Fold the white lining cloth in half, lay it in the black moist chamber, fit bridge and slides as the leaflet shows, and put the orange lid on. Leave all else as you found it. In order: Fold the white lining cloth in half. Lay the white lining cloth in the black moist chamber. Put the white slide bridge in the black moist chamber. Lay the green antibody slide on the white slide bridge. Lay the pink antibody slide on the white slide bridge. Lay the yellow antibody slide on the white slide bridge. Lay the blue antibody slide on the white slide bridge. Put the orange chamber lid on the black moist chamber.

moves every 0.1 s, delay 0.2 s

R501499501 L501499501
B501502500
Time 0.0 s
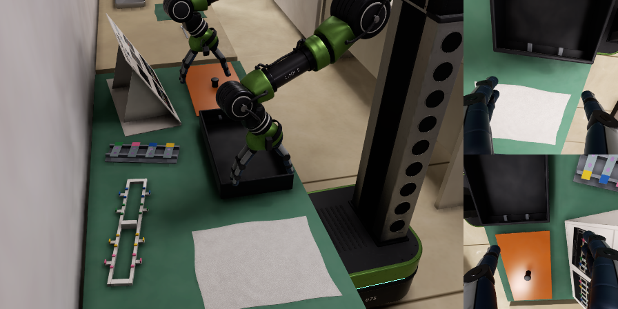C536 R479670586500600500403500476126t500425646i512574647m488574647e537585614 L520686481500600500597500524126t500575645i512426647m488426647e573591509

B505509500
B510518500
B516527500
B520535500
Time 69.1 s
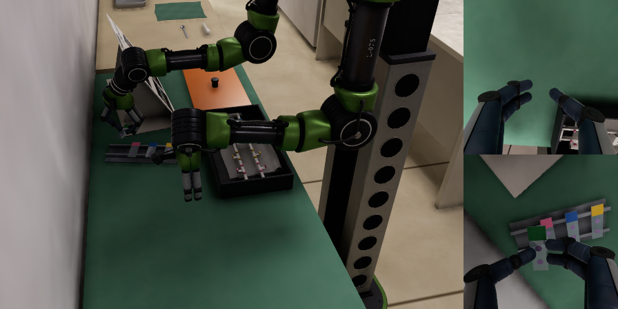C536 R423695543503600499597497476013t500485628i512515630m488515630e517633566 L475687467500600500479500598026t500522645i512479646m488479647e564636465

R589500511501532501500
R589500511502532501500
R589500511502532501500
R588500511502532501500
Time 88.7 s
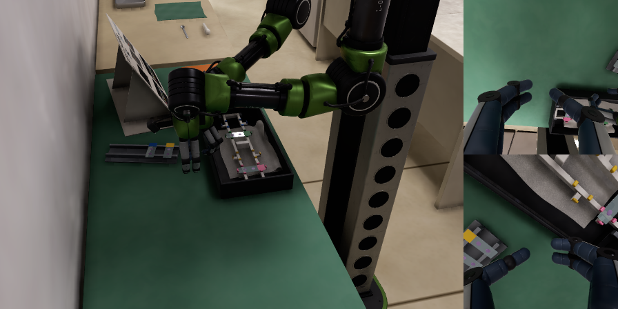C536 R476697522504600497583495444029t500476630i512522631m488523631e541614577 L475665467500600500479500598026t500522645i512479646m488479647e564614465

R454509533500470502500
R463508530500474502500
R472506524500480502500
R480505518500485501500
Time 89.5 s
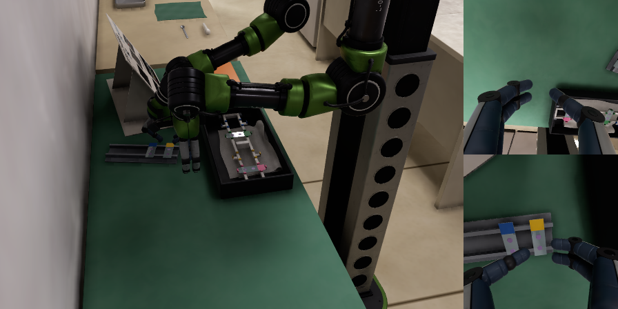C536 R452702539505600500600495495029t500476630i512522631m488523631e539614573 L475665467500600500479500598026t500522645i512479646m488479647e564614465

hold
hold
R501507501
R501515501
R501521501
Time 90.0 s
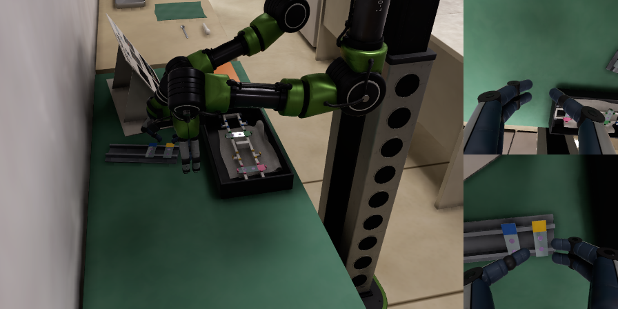C536 R451702539505600500600495496029t500476630i512522631m488523631e539614573 L475665467500600500479500598026t500522645i512479646m488479647e564614465

R501521500
R501518500
R501515500
hold
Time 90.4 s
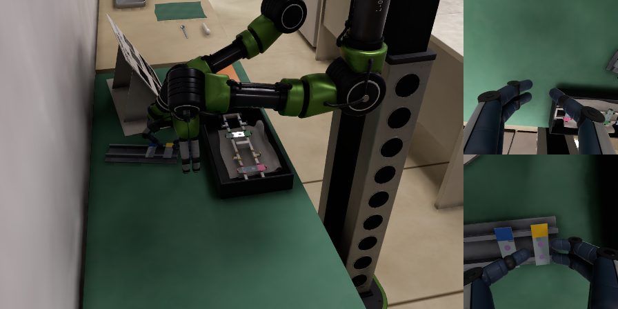C536 R451709540505600500600495496029t500476630i512522631m488523631e537614572 L475665467500600500479500598026t500522645i512479646m488479647e564614465

hold
hold
Rt500504500i500496500m500496500
Rt500505500i500495500m500495500
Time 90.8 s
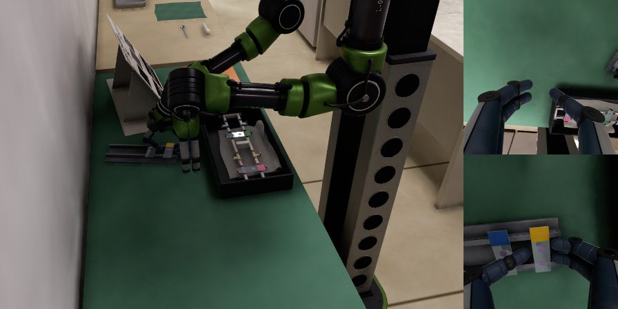C536 R451712540505600500600495496029t500476630i512522631m488523631e535614571 L475665467500600500479500598026t500522645i512479646m488479647e564614465

Rt500505500i500495500m500495500
Rt500505500i500495500m500495500
Rt500501500i500499500m500499500
Rt500502498i500499499m500498499
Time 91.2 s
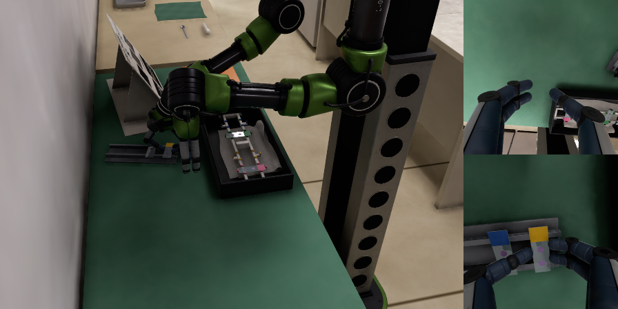C536 R451712540505600500600495496021t500481630i512518631m488518631e535614571 L475665467500600500479500598026t500522645i512479646m488479647e564614465

Rt500503497i500498498m500498498
Rt500504498i500497499m500497499
R501499500m500497499
R501499500
R501498501
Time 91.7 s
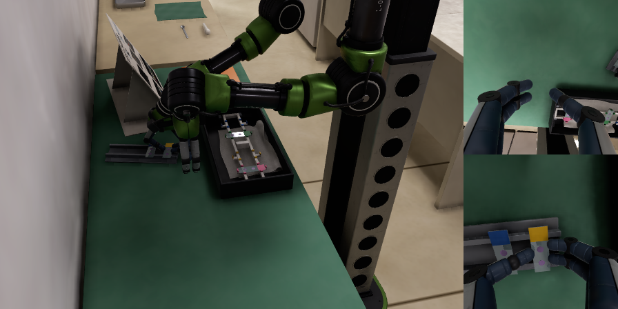C536 R451711540505600500600495496017t500483628i512517630m488517630e535614571 L475665467500600500479500598026t500522645i512479646m488479647e564614465

R501498501t500502500
R501497501i500498499
R501496500m500498500
R501493500
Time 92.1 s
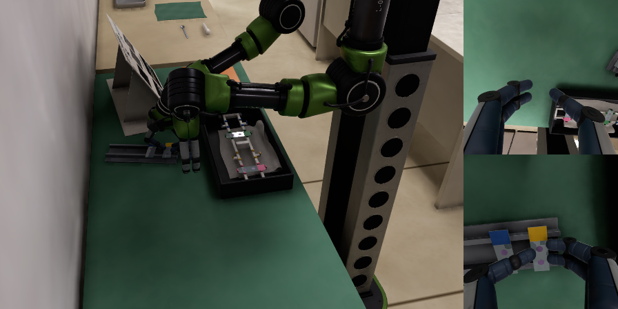C536 R451711540505600500600495496014t500485628i512516630m488516630e536614571 L475665467500600500479500598026t500522645i512479646m488479647e564614465

R501488500t500502499i500498499
R501482500m500498499
R501478500
R501478500
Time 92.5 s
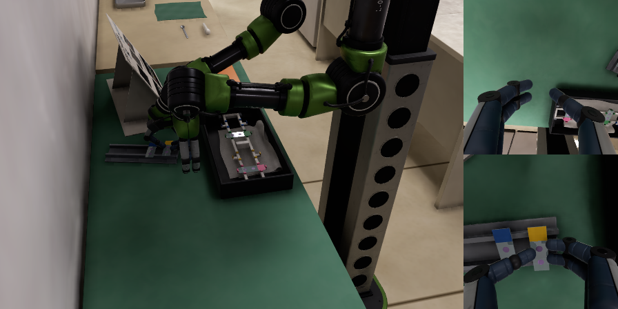C536 R451709540505600500600495496014t500485628i512515630m488515630e536614572 L475665467500600500479500598026t500522645i512479646m488479647e564614465

R500484500
R500491500
R501496500500500499500
R501499500
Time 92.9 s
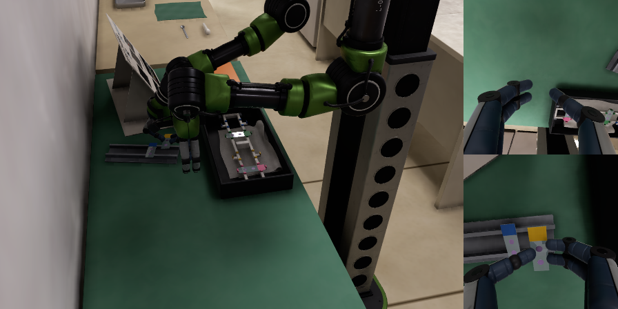C536 R451702540504600500600496496013t500485628i512515630m488515630e539614573 L475665467500600500479500598026t500522645i512479646m488479647e564614465

hold
hold
hold
R503489500500505501500
R508481499500511501500
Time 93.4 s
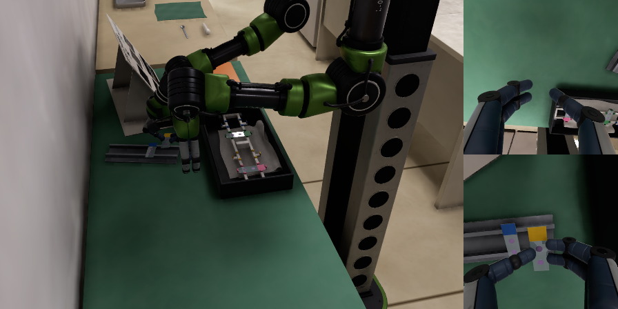C536 R451702540505600500600495496013t500485628i512515630m488515630e539614573 L475665467500600500479500598026t500522645i512479646m488479647e564614465

R523477495500520501500
R539480491500527501500
R555487487501533502500
R563493485501536502500
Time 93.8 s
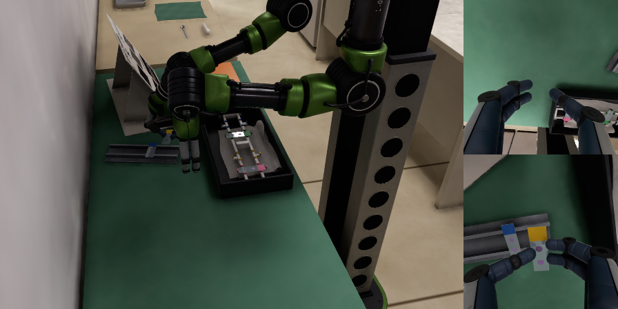C536 R454698539505600499599495486013t500485628i512515630m488515630e542614574 L475665467500600500479500598026t500522645i512479646m488479647e564614465

R568498484501538502500
R569499484501538502500
R570500484502538502500
R569500484502538501500
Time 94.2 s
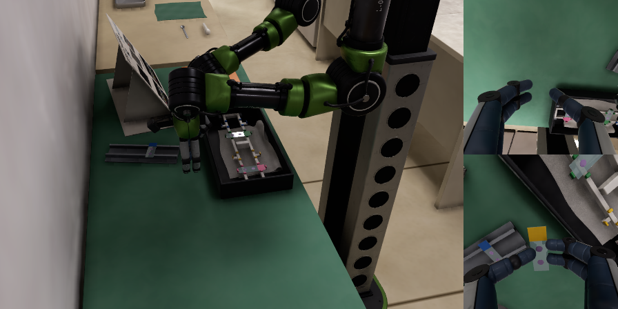C536 R473694534502600498586498450013t500485628i512515630m488515630e548613582 L475665467500600500479500598026t500522645i512479646m488479647e564614465

R568500485502537501500
R563502486502535500500
R554508488502531499500
R542515491502526499500
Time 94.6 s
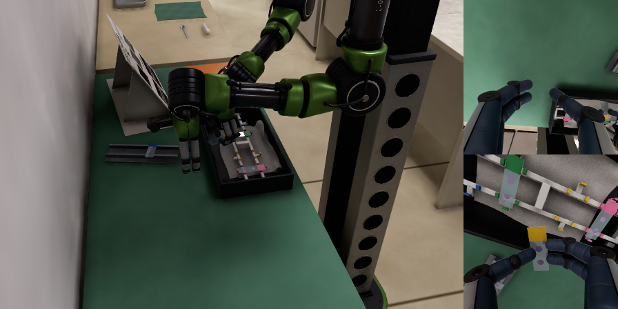C536 R495694529498600500557501418013t500485628i512515630m488515630e545612587 L475665467500600500479500598026t500522645i512479646m488479647e564614465

R527518494501520499500
R515518496501514499500
R507514498500509498500
R503509499
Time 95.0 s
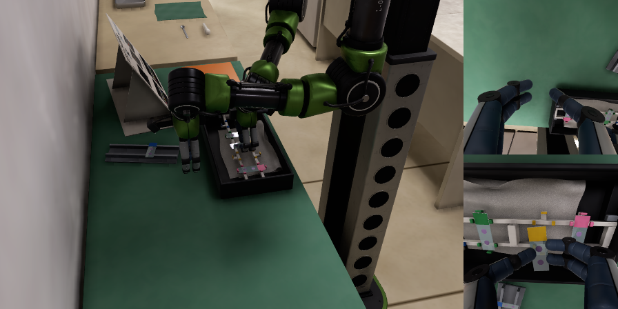C536 R510698526497600503529503404013t500485628i512515630m488515630e541613585 L475665467500600500479500598026t500522645i512479646m488479647e564614465

R502505500500503499500
hold
hold
hold
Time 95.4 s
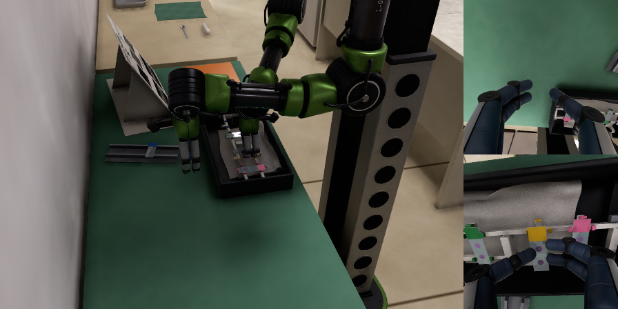C536 R511701526499600503522503402013t500485628i512515630m488515630e541613582 L475665467500600500479500598026t500522645i512479646m488479647e564614465

hold
R501503500
R501506499500501499500
R502508499
R501508499
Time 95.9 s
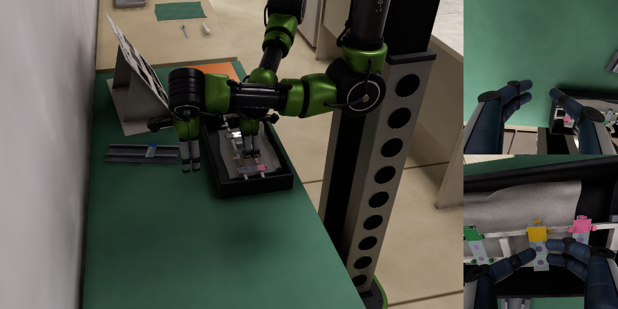C536 R511702526499600503520503402013t500485628i512515630m488515630e540613582 L475665467500600500479500598026t500522645i512479646m488479647e564614465

R501508500
R501507500
hold
R501502501
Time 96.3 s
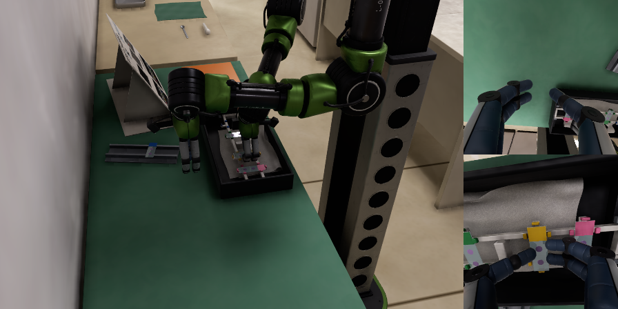C536 R512705525500600503520503402013t500485628i512515630m488515630e540613580 L475665467500600500479500598026t500522645i512479646m488479647e564614465

hold
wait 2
Ri500498500
Rt500501500i500499500m500499500
Rt500498501i500502501m500502501
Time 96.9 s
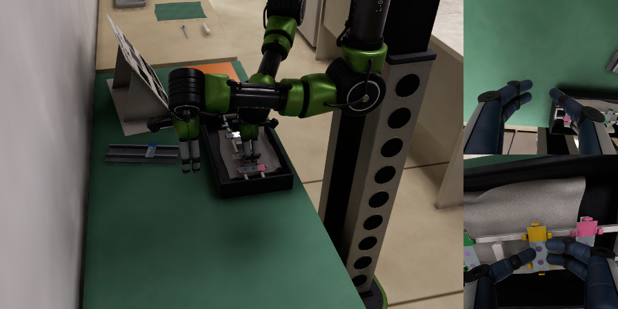C536 R512706525500600503520503402013t500485628i512515630m488515630e540613580 L475665467500600500479500598026t500522645i512479646m488479647e564614465

Rt500496501i500504501m500504501
Rt500495501
R501500501t500496501i500504500
Rt500497501
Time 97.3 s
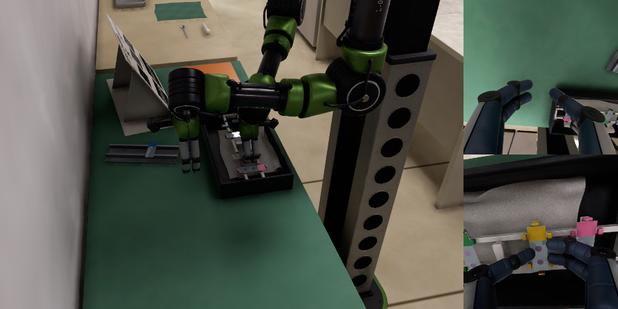C536 R512706525500600503520503402017t500483629i512517630m488517631e540613580 L475665467500600500479500598026t500522645i512479646m488479647e564614465

Rt500499500i500502500
R501500501
Rt500501500i500499500
R501499502
R501494501
R501488501
R501482501
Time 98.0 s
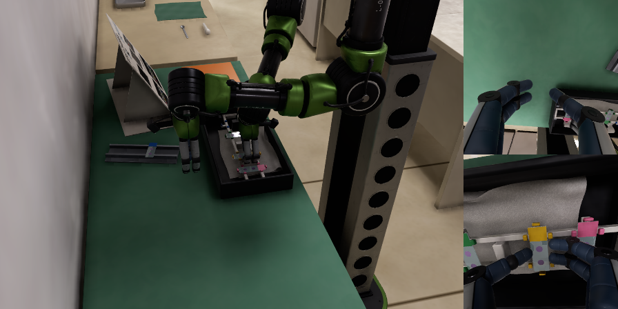C536 R512706526500600503520503402022t500480630i512519630m488518631e540613580 L475665467500600500479500598026t500522645i512479646m488479647e564614465

R500478500
R500477500499500500500
R501478500
R501485501
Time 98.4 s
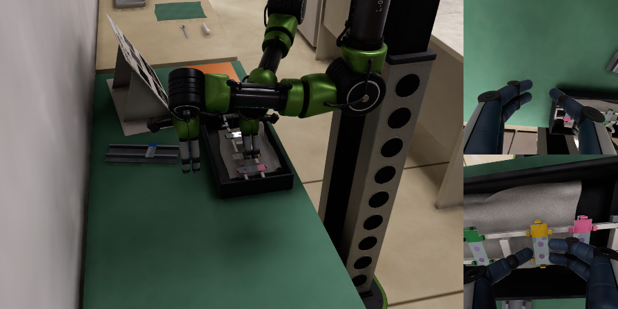C536 R512702526500600503520503402021t500480630i512519630m488518631e541613582 L475665467500600500479500598026t500522645i512479646m488479647e564614465

hold
hold
hold
hold
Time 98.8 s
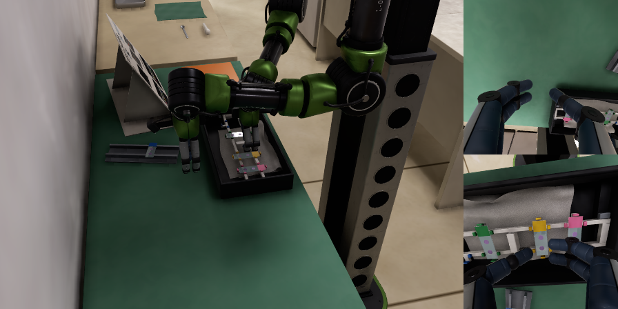C536 R512696526500600502519502402021t500480630i512519630m488518631e541613585 L475665467500600500479500598026t500522645i512479646m488479647e564614465

R491499503499494500500t500496500i500504500m500504500
R478499506499488500500
R462500510499480500500
R449500513499473500500
R439500517499467500500
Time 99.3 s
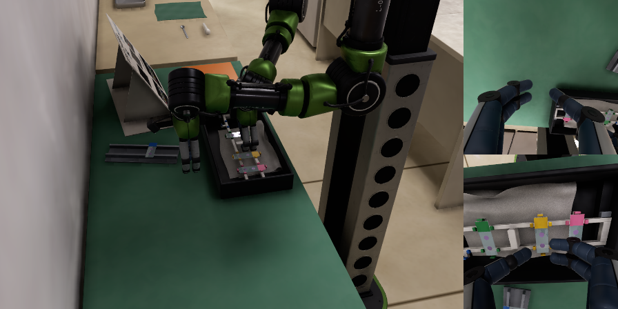C536 R509696526500600502525502403026t500478630i512521630m488521631e542613585 L475665467500600500479500598026t500522645i512479646m488479647e564614465

R432500519498464500500
R428501520499462500500
R427502519499461501500
R426503517499461501500
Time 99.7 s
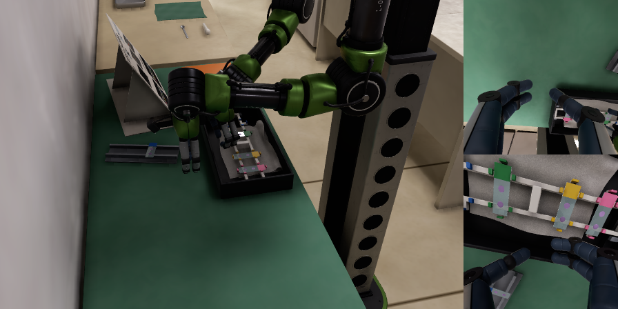C536 R490696531502600500555499416029t500476630i512523630m488522631e545613584 L475665467500600500479500598026t500522645i512479646m488479647e564614465

R426505516499461501500
R429507514499463500500
R433509512499465500500
R440509510499469501500
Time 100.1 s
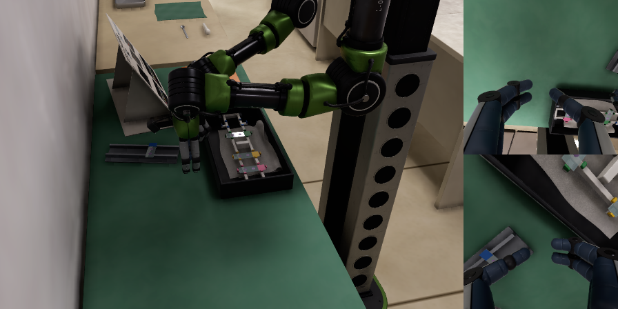C536 R466697536504600499585496447029t500476630i512523630m488522631e544613577 L475665467500600500479500598026t500522645i512479646m488479647e564614465

R449509508499474501500
R460507506500480501500
R471505504500485501500
R483503502500490501500
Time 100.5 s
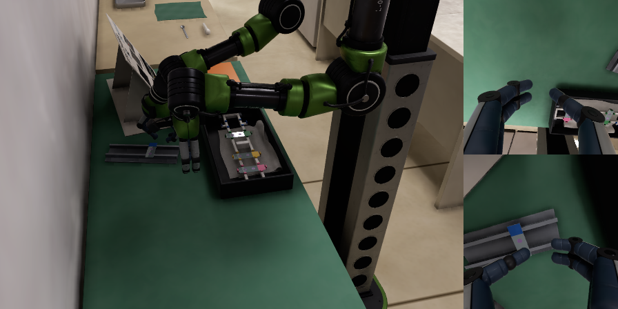C536 R446701539505600499598495482029t500476630i512523630m488522631e534614571 L475665467500600500479500598026t500522645i512479646m488479647e564614465

R491501501
hold
hold
hold
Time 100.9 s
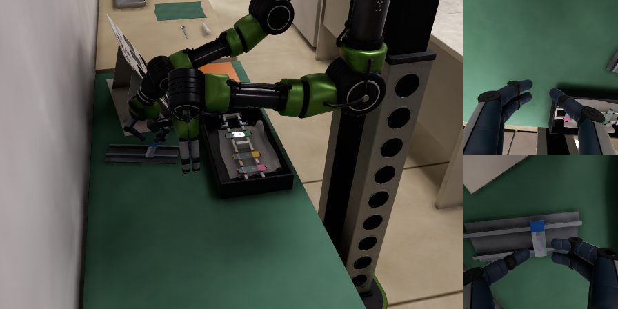C536 R438702540505600500600495495029t500476630i512523630m488522631e528613568 L475665467500600500479500598026t500522645i512479646m488479647e564614465

R500507500
R500515500
R500521500
R500521500
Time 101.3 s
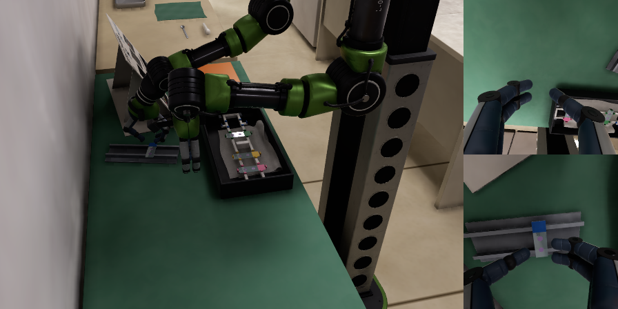C536 R438702540505600500600495496029t500476630i512523630m488522631e528613568 L475665467500600500479500598026t500522645i512479646m488479647e564614465

R500519501
R501515501
hold
hold
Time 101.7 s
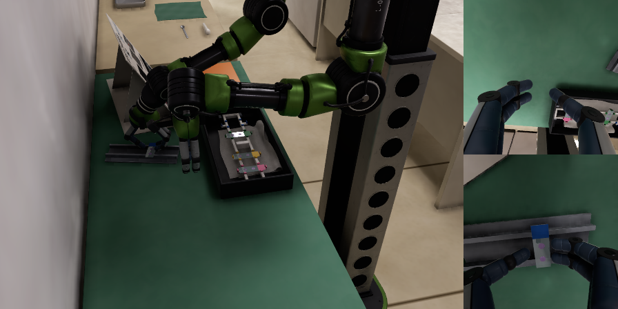C536 R438710540505600500600495496029t500476630i512523630m488522631e524613567 L475665467500600500479500598026t500522645i512479646m488479647e564614465

R501501500
Rt500504500i500496500m500496500
Rt500505500i500495500m500495500
Rt500505500m500495500
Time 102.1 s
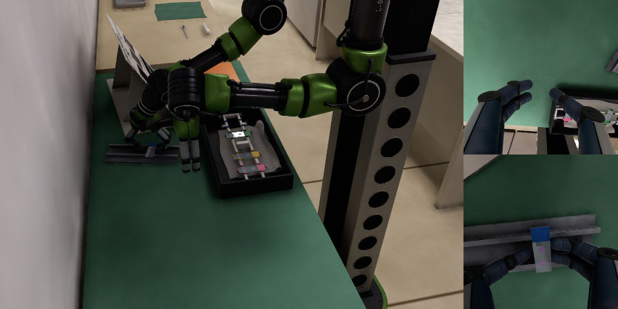C536 R438712540505600500600495496029t500477630i512522630m488522631e523613566 L475665467500600500479500598026t500522645i512479646m488479647e564614465

R501499500t500505500i500495500m500495500
Rt500501499i500499500m500499499
Rt500503498i500498499m500498498
Rt500503497m500498498
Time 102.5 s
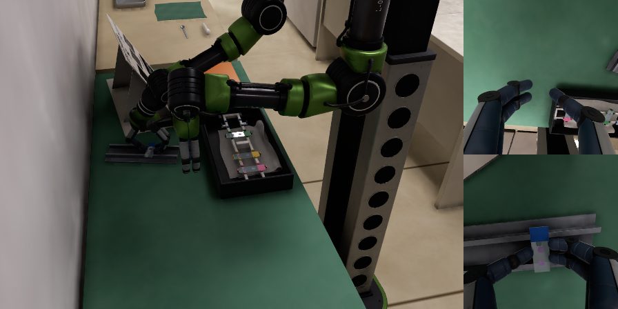C536 R438712540505600500600495496020t500481630i512518631m488518631e523612566 L475665467500600500479500598026t500522645i512479646m488479647e564614465

R501499500t500504498i500497499m500497499
hold
R501498500
hold
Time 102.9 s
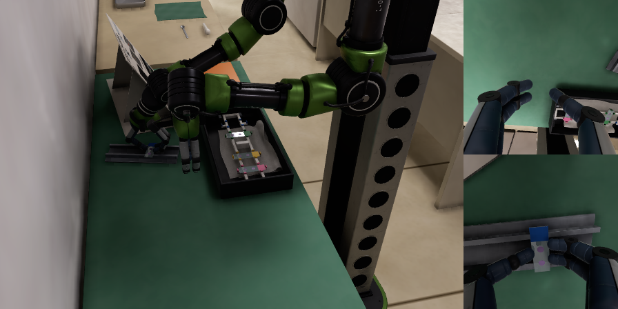C536 R438712540505600500600495496017t500483628i512517630m488517630e523612566 L475665467500600500479500598026t500522645i512479646m488479647e564614465

R501497500t500502500
R500497501m500498499
R501495501i500498499
R501493501m500498500
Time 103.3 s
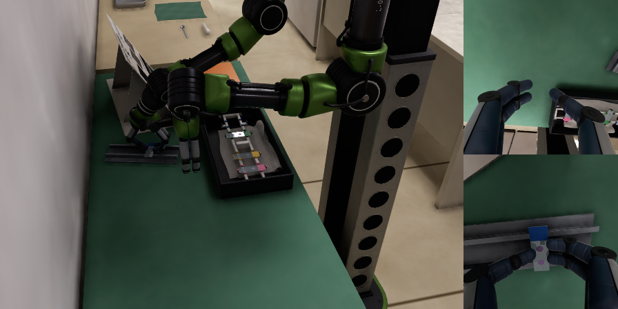C536 R438711540505600500600495496014t500485628i512516630m488516630e523613567 L475665467500600500479500598026t500522645i512479646m488479647e564614465

R501488500t500502500
R500482500m500498500
R500478500t500502499
R501478500i500498500
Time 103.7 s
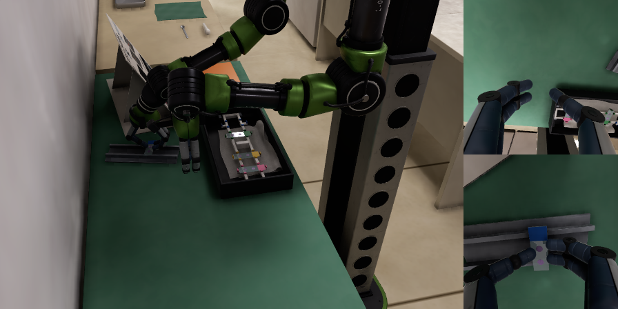C536 R438709540505600500600495496013t500485629i512515630m488515630e524613567 L475665467500600500479500598026t500522645i512479646m488479647e564614465

R501484500
hold
hold
hold
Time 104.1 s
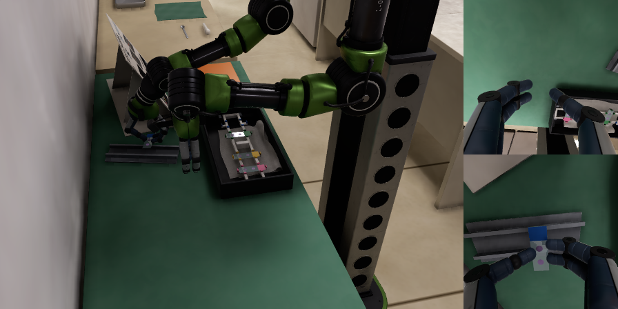C536 R438703540505600500600495496013t500485629i512515630m488515630e527613568 L475665467500600500479500598026t500522645i512479646m488479647e564614465

hold
R504488501499505500500
R509478504500511501500
R526476511500520501500
R544481519501526502500
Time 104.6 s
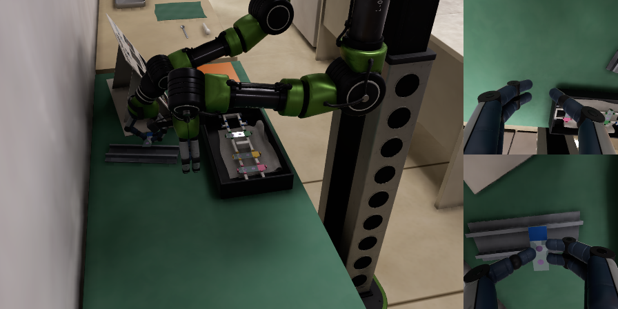C536 R438700540505600499600495493013t500485629i512515630m488515630e528613568 L475665467500600500479500598026t500522645i512479646m488479647e564614465

R560489526501532502500
R569494529501535502500
R573498531501537502500
R574499532502538502500
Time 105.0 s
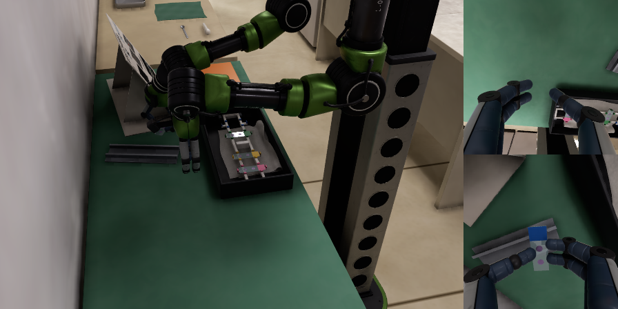C536 R452694546503600499593497465013t500485629i512515630m488515630e540614573 L475665467500600500479500598026t500522645i512479646m488479647e564614465

R574500532502538501500
R573500532502537501500
R571500531502536501500
R567501529502534500500
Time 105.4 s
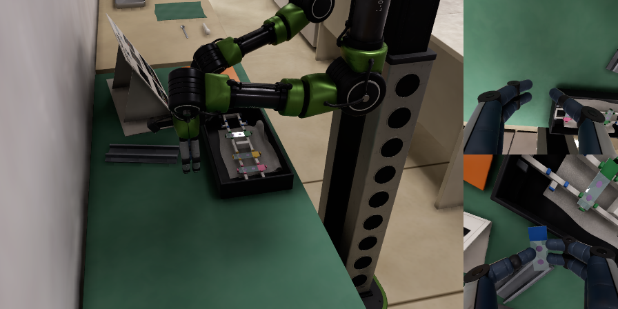C536 R476694557500600499570500429013t500485629i512515630m488515630e558611583 L475665467500600500479500598026t500522645i512479646m488479647e564614465

R558507525502530500500
R547513520502526500500
R530518513502520500500
R516518507501514499500
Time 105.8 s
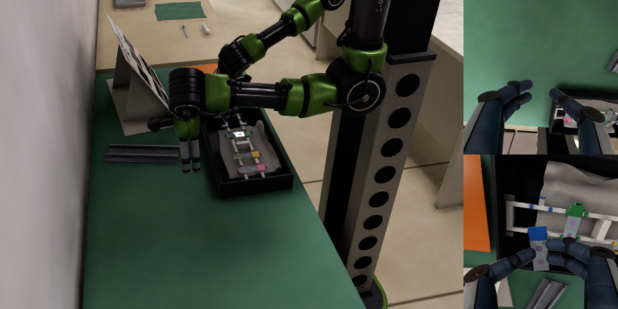C536 R497695566499600501539502408013t500485629i512515630m488515630e568606593 L475665467500600500479500598026t500522645i512479646m488479647e564614465

R507515503501509499500
R503509501
R502505500500503500500
hold
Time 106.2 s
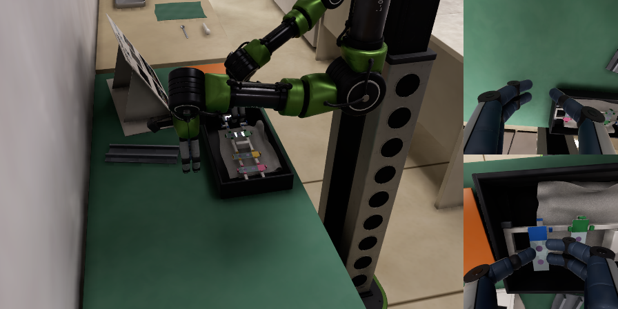C536 R502701569499600503524503403013t500485629i512515630m488515630e569605595 L475665467500600500479500598026t500522645i512479646m488479647e564614465

hold
hold
R500504499500501500500
R500507498501502499500
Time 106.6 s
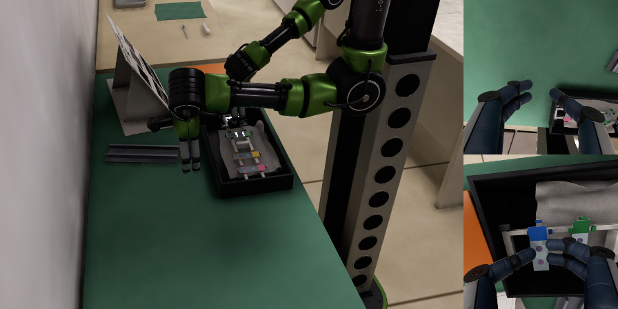C536 R502702569499600503522503403013t500485629i512515630m488515630e568606595 L475665467500600500479500598026t500522645i512479646m488479647e564614465

R501509498
R501509499
R501508500500500500500
R501507500
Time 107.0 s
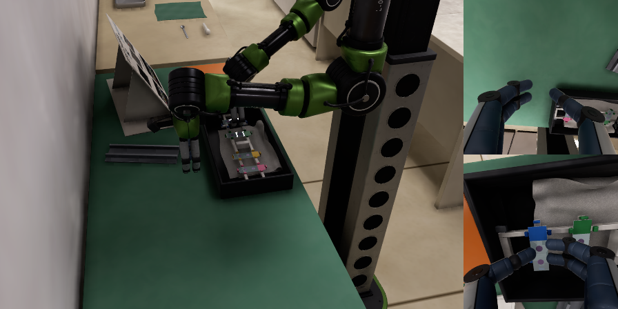C536 R502703568500600504520504402013t500485629i512515630m488515630e566606594 L475665467500600500479500598026t500522645i512479646m488479647e564614465

hold
hold
hold
hold
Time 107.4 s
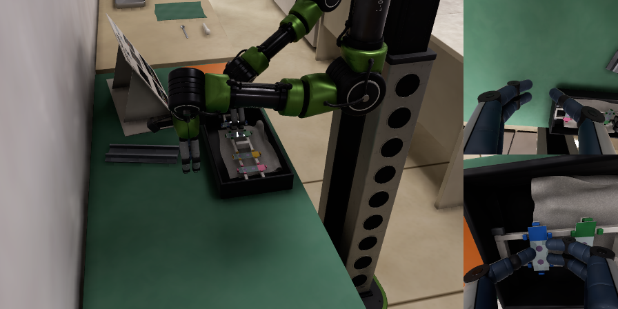C536 R502706568500600504520503402013t500485629i512515630m488515630e566607593 L475665467500600500479500598026t500522645i512479646m488479647e564614465

Rt500502499
Rt500499500i500501500m500500499
R500500501t500497501i500503500m500503500
Rt500496501
Rt500496501i500504501m500504501
R501500500m500502501
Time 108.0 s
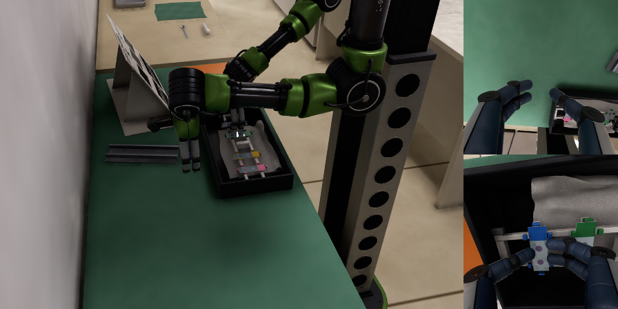C536 R502706568500600504520504402016t500483629i512516630m488516630e566607593 L475665467500600500479500598026t500522645i512479646m488479647e564614465

Rt500499500m500501500
hold
R501500501i500501500
hold
R501497501
R501491501
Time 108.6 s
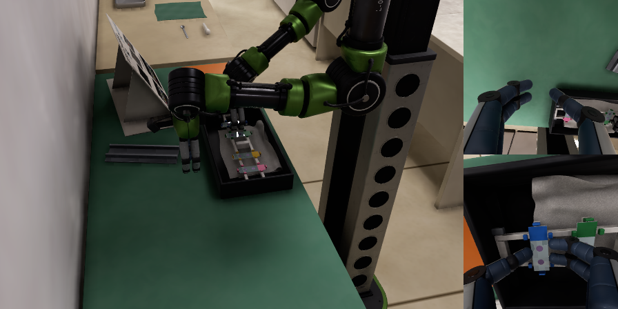C536 R502706568500600504520503402022t500480630i512519631m488519630e566607593 L475665467500600500479500598026t500522645i512479646m488479647e564614465

R501484500
R500478500i500499500
R501473500
R501469500
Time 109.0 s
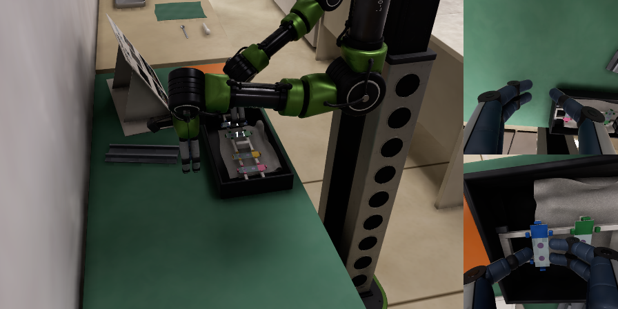C536 R502703569500600504520504402022t500480630i512520631m488519630e567606594 L475665467500600500479500598026t500522645i512479646m488479647e564614465

R501468500
R501471500
R500479500
R500488500
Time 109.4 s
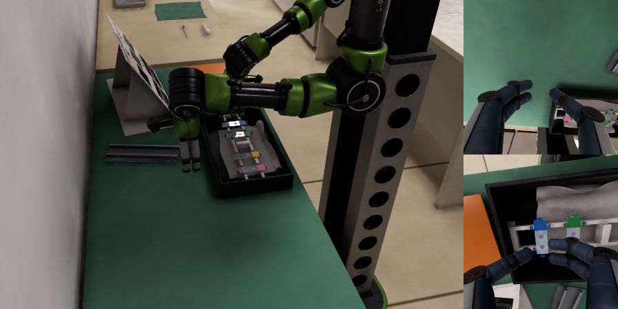C536 R502693569500600503520503402021t500480629i512519631m488519630e570605596 L475665467500600500479500598026t500522645i512479646m488479647e564614465

hold
hold
hold
hold
